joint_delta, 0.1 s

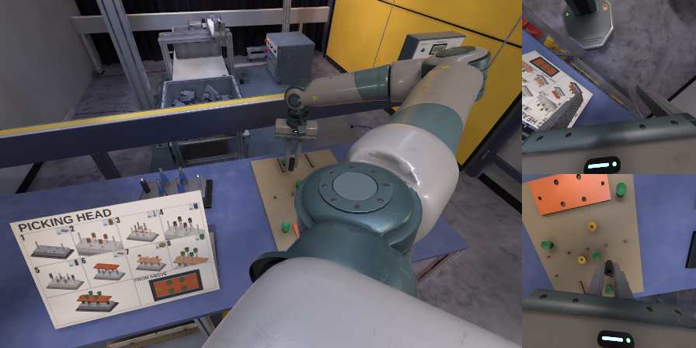R joints 78 107 -99 107 -93 69 -111, 291 -693 145, 0 0 -100, 93 36 0, 19. L joints 84 35 -63 120 -82 113 -95, 498 155 366, 0 0 -100, 0 100 0, 128. Torso joints 816. Base. Head -62 45. Camera 92 -75 724, 33 -63 -70, -89 -46 0

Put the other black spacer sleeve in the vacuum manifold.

R509434530511495538513482 L503500502499504501501500 T497 B500500500
